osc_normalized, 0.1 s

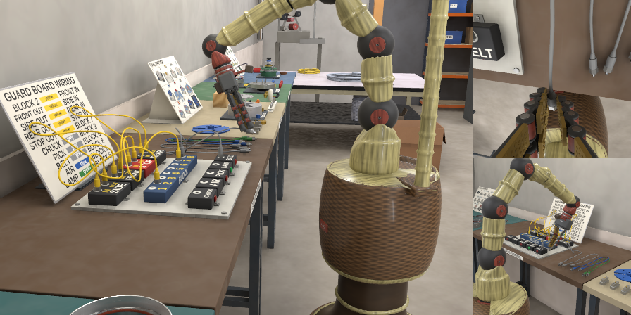R 443 -126 973, -32 30 -90, -29 -93 -20, 12. Base. Camera 851 1497 1322, -22 -94 -27, -97 23 1

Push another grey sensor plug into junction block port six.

[0.049, 0.045, 0.091, -0.058, -0.072, -0.059, 0.99, 0.000, 0.000, 0.000]
